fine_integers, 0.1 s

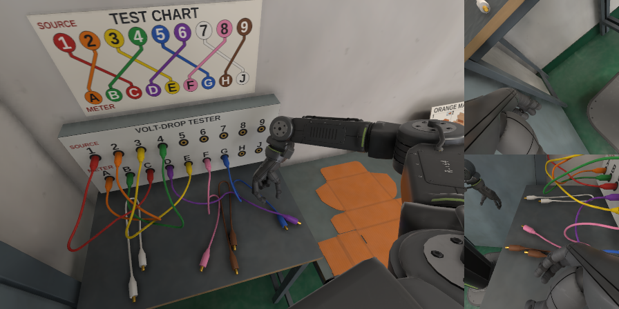R 387 -286 1019, -65 -6 -76, 39 83 -39, 30, tips 12 18 104, 20 60 105, 6 60 105, -8 34 55, -18 33 50. L 123 222 793, -34 7 -94, -94 4 34, 81, tips 13 10 103, 18 -89 104, 3 -90 105, -11 -90 102, -24 -88 86. Base. Head -26 47. Camera 123 -36 1574, 61 -30 -73, -43 -90 0
38745,-28639,101886,-6813,-23681,3238,2958,1200,1817,10396,2021,6031,10503,561,6040,10503,-842,3387,5534,-1760,3322,5007,12339,22191,79264,20016,-21067,-4222,8060,1277,1036,10331,1774,-8922,10419,340,-8964,10528,-1054,-9011,10210,-2370,-8800,8566,0,0,0,-4488,8199

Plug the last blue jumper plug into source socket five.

37770,-30421,99297,-2312,-25902,2161,2956,1213,1831,10403,2023,6035,10501,616,6069,10496,-845,3392,5538,-1778,3325,4985,12359,22182,79269,20012,-21064,-4230,8060,1283,1036,10331,1776,-8922,10419,341,-8963,10528,-1056,-9013,10209,-2371,-8802,8565,3,0,-1,-4484,8196
